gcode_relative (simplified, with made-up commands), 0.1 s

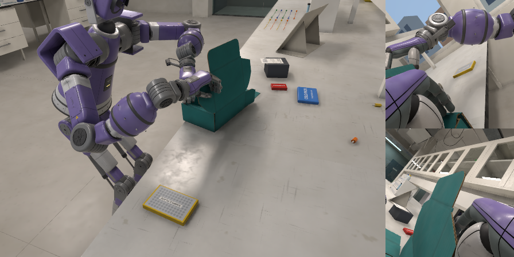R 559 -101 1073, 35 60 -72, 37 62 69, 9, tips 15 36 123, 21 59 124, 4 60 125, -12 61 122. L 436 -35 989, 18 -37 -91, -37 84 -41, 41, tips 15 -19 124, 21 -74 126, 4 -77 126, -12 -75 122. Base. Camera 807 -912 1479, -31 78 -55, 94 35 -2

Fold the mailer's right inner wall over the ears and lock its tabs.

T1 G91 G1 X0.7 Y-0.3 Z0.0 A0.0 B0.0 C0.0 S14.3
T1 M100 (thumb) 0.0 -2.8 0.6
T1 M100 (index) 0.0 1.7 0.1
T1 M100 (middle) 0.0 2.1 0.1
T1 M100 (ring) 0.0 1.8 0.0
T2 G91 G1 X0.0 Y0.0 Z0.0 A0.0 B0.0 C0.0 S39.4
T2 M100 (middle) 0.8 1.3 -0.5
